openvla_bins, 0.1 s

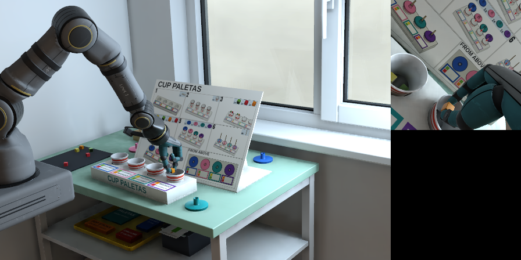R -67 110 1618, 6 96 29, 68 -25 69, 3, tips 12 27 104, 13 49 106, 5 37 59. Base. Camera 640, -6 -96 -29

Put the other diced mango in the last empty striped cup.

128 128 128 128 128 128 10 128 126 128 128 130 128 128 128 128 128 128 128
